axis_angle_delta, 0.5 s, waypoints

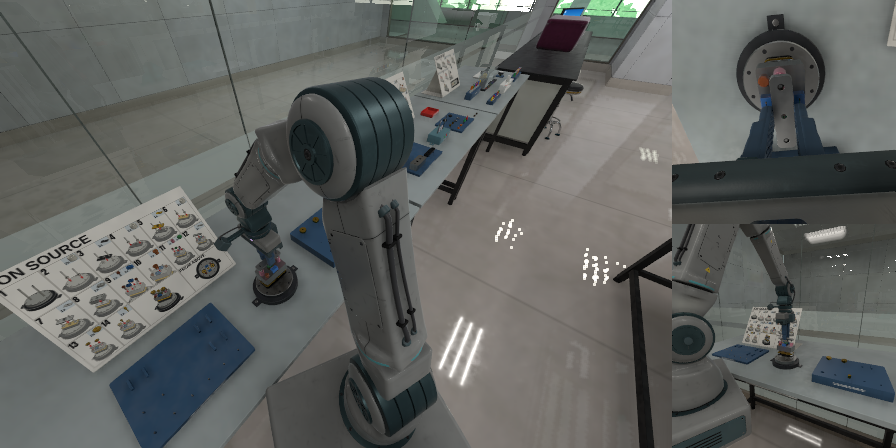R 457 145 143, 4 0 -100, 87 50 3, 20. Base. Camera 0 120 698, 65 -26 -71, -37 -93 0

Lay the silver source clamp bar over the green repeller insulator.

position: -0.3 -0.1 -1.0; rotation: 0.49 -0.87 0.00 6.7; gripper: 1.0
base: 0.0 0.0 0.0
